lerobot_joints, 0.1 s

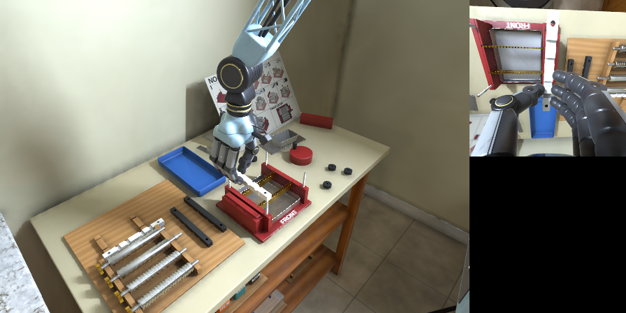R joints 5 38 10 110 -7 31 -70, 686 47 161, 3 5 -100, 20 98 5, 10, tips 0 -18 176, 30 17 178, 0 16 178, -30 16 178. Torso joints 647. Base. Camera 275 586 697, 50 -64 -59, -80 -60 -3
{"j1.pos": 4.6, "j2.pos": 38.2, "j3.pos": 9.8, "j4.pos": 110.2, "j5.pos": -6.5, "j6.pos": 30.7, "j7.pos": -69.7, "grip.pos": 7, "thumb_x.pos": 0.0, "thumb_y.pos": -17.5, "thumb_z.pos": 175.7, "index_x.pos": 30.3, "index_y.pos": 16.9, "index_z.pos": 178.0, "middle_x.pos": 0.0, "middle_y.pos": 16.2, "middle_z.pos": 178.5, "ring_x.pos": -30.3, "ring_y.pos": 15.8, "ring_z.pos": 178.3, "t1.pos": 646.9, "forward.pos": 0.0, "left.pos": 0.0, "turn_left.pos": 0.0}

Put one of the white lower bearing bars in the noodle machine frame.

{"j1.pos": 4.7, "j2.pos": 38.5, "j3.pos": 9.8, "j4.pos": 110.5, "j5.pos": -7.1, "j6.pos": 30.5, "j7.pos": -70.4, "grip.pos": 0, "thumb_x.pos": 0.0, "thumb_y.pos": -1.4, "thumb_z.pos": 169.2, "index_x.pos": 30.3, "index_y.pos": 8.7, "index_z.pos": 175.2, "middle_x.pos": 0.0, "middle_y.pos": 6.8, "middle_z.pos": 175.1, "ring_x.pos": -30.3, "ring_y.pos": 7.6, "ring_z.pos": 175.4, "t1.pos": 647.0, "forward.pos": 0.1, "left.pos": 0.0, "turn_left.pos": 0.0}
